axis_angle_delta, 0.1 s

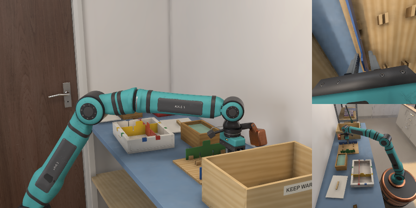R 902 -222 45, 0 0 -100, -32 95 0, 27. Base. Camera 521 -1769 703, 6 97 -25, 100 -7 -3

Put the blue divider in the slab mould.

position: 0.0 0.0 0.0; rotation: 0.47 -0.38 -0.80 0.1; gripper: 0.0
base: 0.0 0.0 0.0
